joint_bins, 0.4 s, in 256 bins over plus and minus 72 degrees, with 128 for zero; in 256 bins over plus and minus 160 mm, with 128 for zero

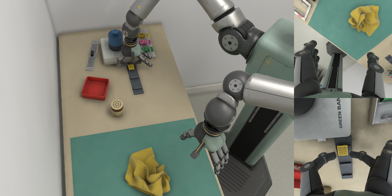R joints 6 124 -64 109 -29 18 -48, 213 -651 33, -1 1 -100, -81 58 1, 31, tips 0 -25 129, 23 103 129, 0 23 130, -23 96 135. L joints 131 -3 -109 86 -71 42 -90, 479 -80 275, 0 0 -100, 0 -100 0, 126, tips 0 76 145, 23 -74 147, 0 -74 147, -23 -74 147. Torso joints 680. Base. Camera 909 22 1101, -45 -36 -81, -67 74 4

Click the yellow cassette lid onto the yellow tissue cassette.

127 126 128 127 128 127 128 62 128 128 128 128 128 128 128 128 128 128 128 128 128 128 128 128 128 128 128 255 128 128 128 128 128 128 128 128 128 128 128 128 128 128 128 128
